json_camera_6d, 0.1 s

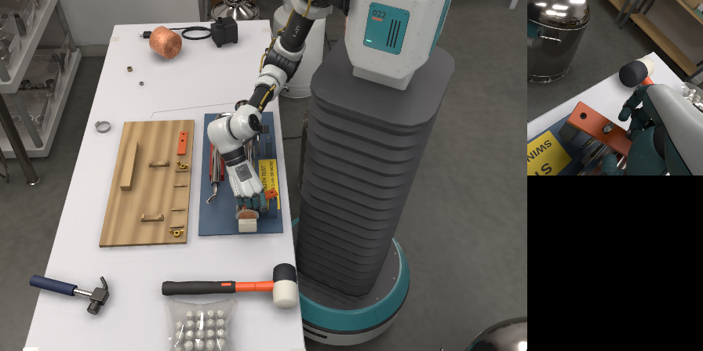R -20 76 1323, 12 66 74, 43 64 -64, 27, tips 16 18 106, 17 76 107, 6 43 74, -10 40 66, -21 39 60. Base. Camera 1870, 0 -66 -76
{"arm": {"position": [-0.020, 0.076, 1.323], "rotation": [0.896, -0.395, 0.203, 0.427, 0.637, -0.643], "gripper": 0.027, "thumb": [0.016, 0.018, 0.106], "index": [0.017, 0.076, 0.107], "middle": [0.006, 0.043, 0.074], "ring": [-0.010, 0.040, 0.066], "little": [-0.021, 0.039, 0.060]}, "base": [0.000, 0.000, 0.000]}

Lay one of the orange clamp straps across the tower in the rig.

{"arm": {"position": [-0.019, 0.076, 1.323], "rotation": [0.896, -0.394, 0.202, 0.425, 0.638, -0.642], "gripper": 0.023, "thumb": [0.016, 0.023, 0.106], "index": [0.017, 0.071, 0.107], "middle": [0.006, 0.044, 0.074], "ring": [-0.010, 0.040, 0.066], "little": [-0.021, 0.039, 0.059]}, "base": [0.000, 0.000, 0.000]}
